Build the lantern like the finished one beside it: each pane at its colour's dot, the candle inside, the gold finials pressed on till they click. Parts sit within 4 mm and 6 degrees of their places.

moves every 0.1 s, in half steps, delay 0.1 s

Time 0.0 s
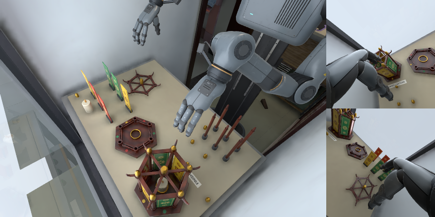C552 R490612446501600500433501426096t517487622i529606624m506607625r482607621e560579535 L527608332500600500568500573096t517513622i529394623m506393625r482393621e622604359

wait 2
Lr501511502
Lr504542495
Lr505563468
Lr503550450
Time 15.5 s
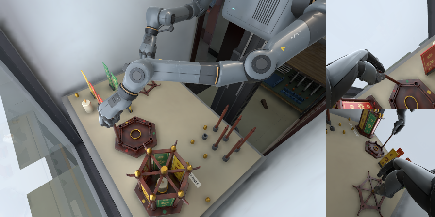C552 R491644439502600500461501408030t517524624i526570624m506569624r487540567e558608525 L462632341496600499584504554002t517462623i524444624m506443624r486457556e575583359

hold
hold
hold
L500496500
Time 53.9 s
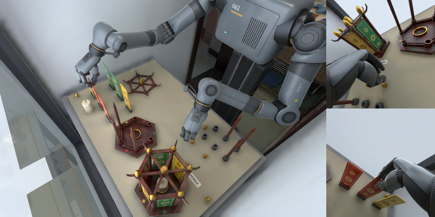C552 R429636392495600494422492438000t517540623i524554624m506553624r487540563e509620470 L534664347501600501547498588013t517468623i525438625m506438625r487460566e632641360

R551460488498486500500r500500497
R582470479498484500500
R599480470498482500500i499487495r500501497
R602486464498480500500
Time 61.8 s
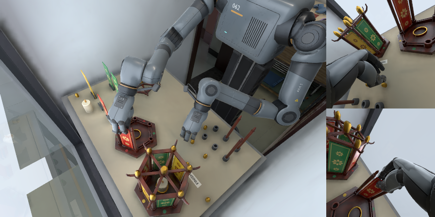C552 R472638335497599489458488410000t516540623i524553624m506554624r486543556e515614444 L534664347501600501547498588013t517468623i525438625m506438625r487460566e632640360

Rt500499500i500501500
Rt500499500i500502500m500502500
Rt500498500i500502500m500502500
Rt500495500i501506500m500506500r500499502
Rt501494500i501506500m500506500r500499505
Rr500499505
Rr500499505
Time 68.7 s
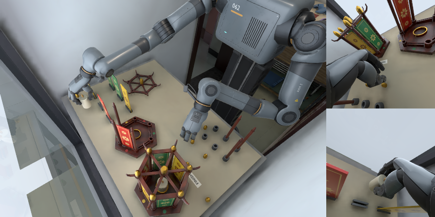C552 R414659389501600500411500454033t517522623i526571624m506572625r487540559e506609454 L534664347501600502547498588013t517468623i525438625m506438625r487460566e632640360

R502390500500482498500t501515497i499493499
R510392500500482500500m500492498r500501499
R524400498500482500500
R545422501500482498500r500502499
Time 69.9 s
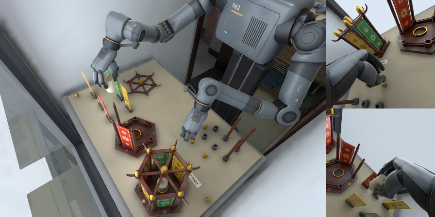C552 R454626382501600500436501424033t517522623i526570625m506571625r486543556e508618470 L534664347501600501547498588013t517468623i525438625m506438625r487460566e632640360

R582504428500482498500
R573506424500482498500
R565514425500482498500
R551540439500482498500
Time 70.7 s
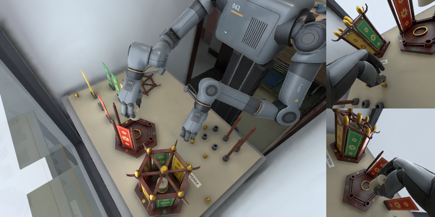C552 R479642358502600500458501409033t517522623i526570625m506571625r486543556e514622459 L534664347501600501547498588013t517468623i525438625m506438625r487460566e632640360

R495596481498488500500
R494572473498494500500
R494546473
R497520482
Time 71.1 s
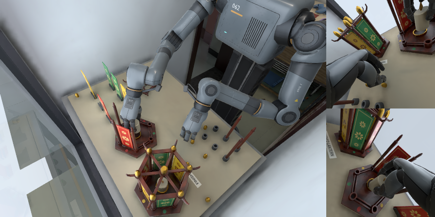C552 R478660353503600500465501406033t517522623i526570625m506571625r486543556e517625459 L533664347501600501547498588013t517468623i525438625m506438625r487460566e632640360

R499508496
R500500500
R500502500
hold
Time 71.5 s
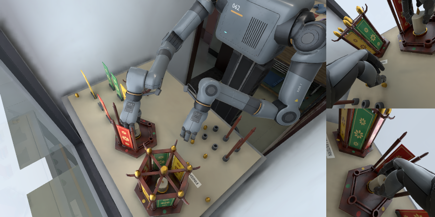C552 R477663352503600500465501406033t517522623i526570625m506571625r486543556e518624456 L534664347501600501547498588013t517468623i525438625m506438625r487460566e632640360

hold
hold
R498500500502500500500
R498502498504500497500
R497506496503500495500
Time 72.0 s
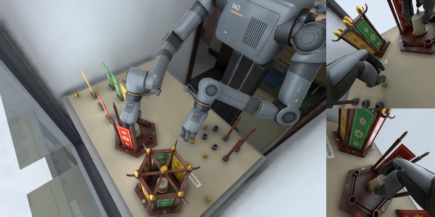C552 R477663352503600501465502406033t517522623i526570625m506571625r486543556e518624456 L534664347501600501547498588013t517468623i525438625m506438625r487460566e632640360

R498508498
R498508500
R500508500
R500510500
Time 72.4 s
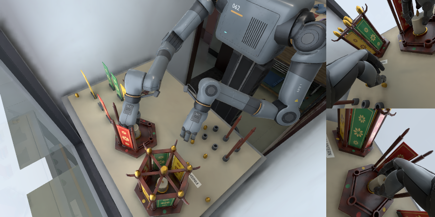C552 R477665351505600502465504406033t517522623i526570625m506571625r486543556e518623455 L534664347501600501547498588013t517468623i525438625m506438625r487460566e632640360

R500510500
R500508500
R500508500
R500506502
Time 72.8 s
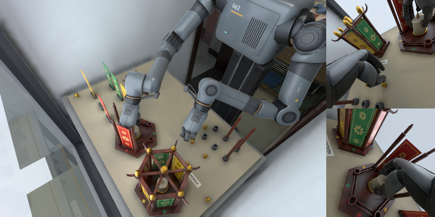C552 R477667351505600502465504406033t517522623i526570625m506571625r486543556e518624454 L534664347501600501547498588013t517468623i525438625m506438625r487460566e632640360

R500500500
hold
hold
hold
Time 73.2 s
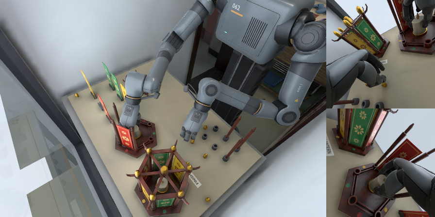C552 R477667351505600502465504406033t517522623i526570625m506571625r486543556e518624454 L534664347501600501547498588013t517468623i525438625m506438625r487460566e632640360

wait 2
Rt500512498i500494499m500494498
R500500502t500505499i500498499m500498499
Rt500499500i500501500m500501500
Ri500501500m500501500
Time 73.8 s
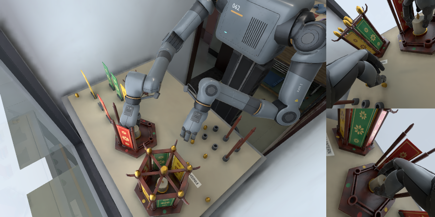C552 R477667351505600502465504406034t517521624i526571625m506572625r486543556e518624454 L534664347501600501547498588013t517468623i525438625m506438625r487460566e632640360

Rt500498500i500502500m500502500
Rt500498500i500502500m500502500
Rt500495500i501506500m500505500r500499501
Rt500495500i501507500m500505500r500499505
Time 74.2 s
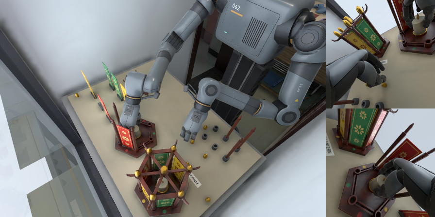C552 R477667351505600502465504406039t517519624i526573625m506574625r486543556e518624455 L534664347501600501547498588013t517468623i525438625m506438625r487460566e632640360

Ri500505500r500499505
Rr500499505
Rr500499505
Rr500499505
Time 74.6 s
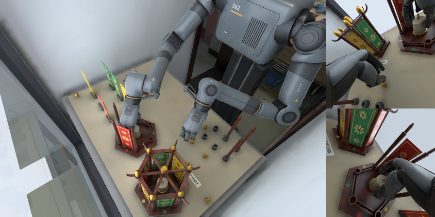C552 R477667351505600502465504406048t516514624i526579625m506579625r487542562e518624455 L534664347501600501547498588013t517468623i525438625m506438625r487460566e632640360

Rr500499504
hold
hold
R500498500 L500498500
R500490500e500490498 L500490500e500490500
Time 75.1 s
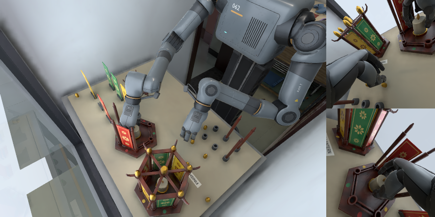C552 R477667351505600502465504406048t516514624i526579625m506579625r487540567e518624455 L534664347501600501547498588013t517468623i525438625m506438625r487460566e632640360

R500478500e500478498 L500480500e500478500
R500468500e500466498 L500468500e500468500
R500460500e500460500 L502460502e500462500
R500452500e498456500 L500450502e498458500
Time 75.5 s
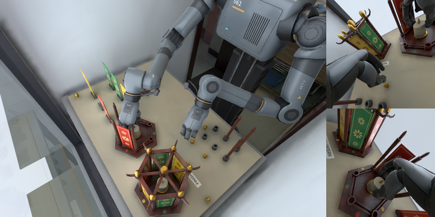C552 R477661351505600502465504406048t516514624i526579625m506579625r487540567e518620454 L534659347501600501547498588013t517468623i525438625m506438625r487460566e632636360

R500446500e498456500 L500448500e496458499
R500452500e498458500 L500452500e498458498
R500458500e500460500 L500458500e500460500
R500464500e500460500 L500462500e500460500
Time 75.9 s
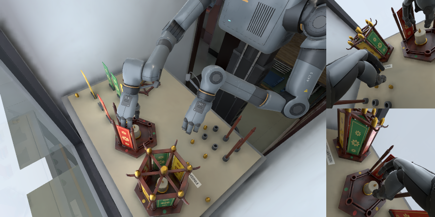C552 R477651351505600502465504406048t516514624i526579625m506579625r487540567e518610454 L534648347501600501547498588013t517468623i525438625m506438625r487460566e631627360

R500462500e500460500 L500462500e500460500
R500462502e500460500 L500462500e502460500
R500458502e500460500 L500460500e500460500
R500458500e500460500 L502460500e500460500
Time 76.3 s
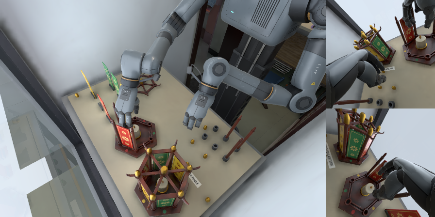C552 R477642351505600502465504406048t516514624i526579625m506579625r487540567e518601454 L533639347501600501547498588013t517468623i525438625m506438625r487460566e631618360

R500460500e500460498 L500460500e500460500
R502462500e500460500 L500462500e500460500
R502462500e500460500 L500460500e500460500
R500460500e500460500 L500460500e500460500
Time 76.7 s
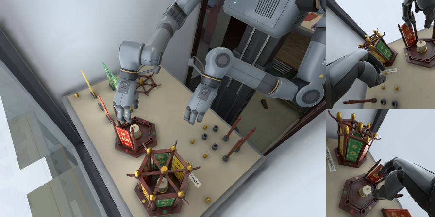C552 R477633351505600502465504406048t516514624i526579625m506579625r487540567e518592455 L533631347501600501547498588013t517468623i525438625m506438625r487460566e631609360

R500460500e500460500 L500460500e500460500
R500460500e500460500 L500462502e500460500
R500460500e500460500 L500462500e500460502
R500460500e500460500 L502460500e500460502
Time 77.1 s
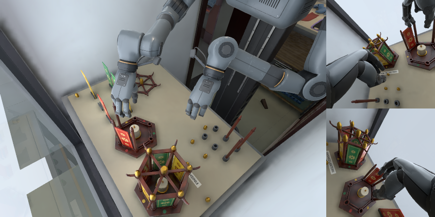C552 R477624351505600502465504406048t516514624i526579625m506579625r487540567e518584455 L533622347501600501547498588013t517468623i525438625m506438625r487460566e631601360

R500464500e502460500 L500464500e502460500
R500474500e504464499 L500474500e504460499
R500486502e502478500 L500484500e504476501
hold
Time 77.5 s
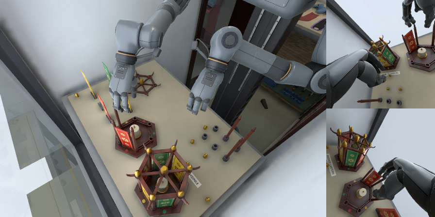C552 R477617351505600502465504406048t516514624i526579625m506579625r487540567e518575454 L534615347501600501547498588013t517468623i525438625m506438625r487460566e632592360

hold
hold
hold
hold
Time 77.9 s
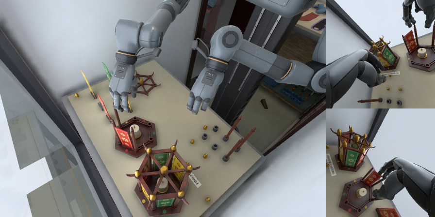C552 R477618351505600502465504406049t516514624i526579625m506579625r487540567e518574455 L533615347501600501547498588013t517468623i525438625m506438625r487460566e632591361

R497498517500504500500t500505500i500495500m500495500 Lt500505501i500496500m500495500
R490500538500510500500 Lt500507501i501494500m500494500
R480502566500516500500t500505500i500495500m500495500 Lt500506500
R473502587500522502500t500501500i500499500m500499500
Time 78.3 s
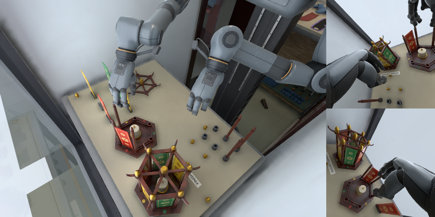C552 R475618357505600502460504408040t517518624i526575625m506575625r487540567e518576458 L534615347501600502547498588023t517473624i525434625m506433625r487460566e632591361

R469502600500526502500t501504499i500498499m500498499r500500499
R470502604498526502500t500501500i500498500m500498500r500499500
R472504604500526502500t500502500m500498500r500499500
R472504602502526502500t500507499i500496500m500496499r500500498 L502500500
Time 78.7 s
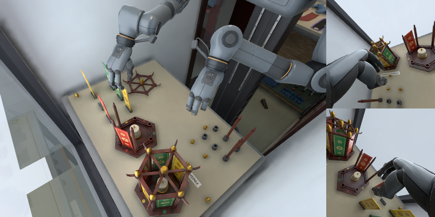C552 R469618379504600500443502418035t517521623i526572624m506572624r487540566e521582475 L533615347501600502547498588026t516475623i525432625m506432625r487460566e632591361

R470504602500528502500t500502500i500499500m500499500r500501500
R470504604500528502500t500499500i500501500m500501500
R471504600502526500500t500497501
R472504592502522500500
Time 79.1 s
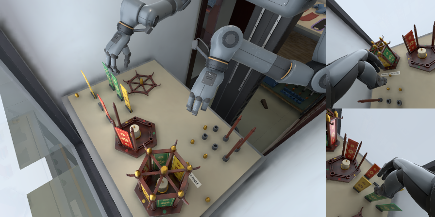C552 R462619401502600500428501431032t517523623i526571625m506571624r487541566e526585490 L534615347501600502547498588026t516475623i525432625m506432625r487460566e632591361

R478504568500516502500
R487502543500512502500
R493500521
R499500506502502500500
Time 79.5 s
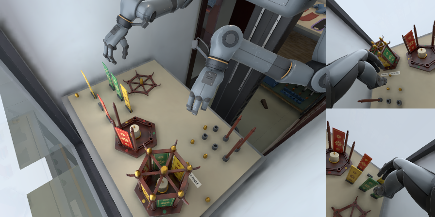C552 R458619414501600499420501440034t517522624i526572625m506572624r487541567e530586499 L534615347501600501547498588026t516475623i525432625m506432625r487460566e632591361

hold
hold
hold
L506498497500498502500
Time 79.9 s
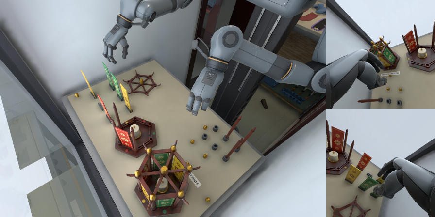C552 R458620415502600500420501440034t517522624i526572625m506572624r487541567e530586499 L534615347501600501547498588026t516475623i525432625m506432625r487460566e632591361

L517498489503490504500e514510522
L536500474503480506500e528520548
L560502460501472508500e541524566
L587506448501464506500e551522581
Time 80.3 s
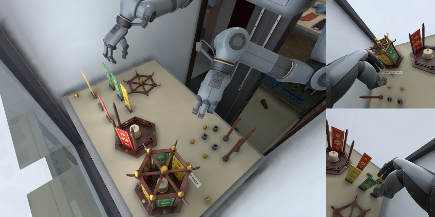C552 R457620415502600500420501440034t517522624i526572625m506572624r487541567e530586499 L539615343497600503537498593026t517475623i525432625m506432625r487460566e635593366

L612512440498458502500e553516591
L626516439495456497500e551508589
L625516448495460493500e543502580
L605512461494468491500e530498562
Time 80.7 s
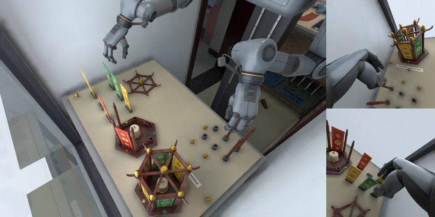C552 R458619415502600500420501440034t517522624i526572625m506572624r487541567e530586499 L563617331495600501508500600026t517475623i525432625m506432625r487460566e647597384

L567508477497480492500e516498538
L529504491
L506500499500498498500
hold
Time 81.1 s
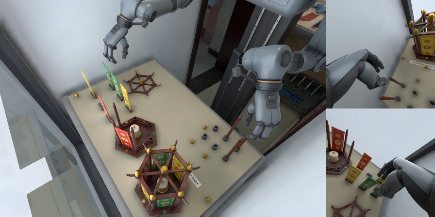C552 R458619415502600500420501440034t517522624i526572625m506572624r487541567e530586499 L576619327499600499495501600026t517475623i525432625m506432625r487460566e651596394

hold
L498518500e514496488
L500538502e525492478
L502554502e524494488
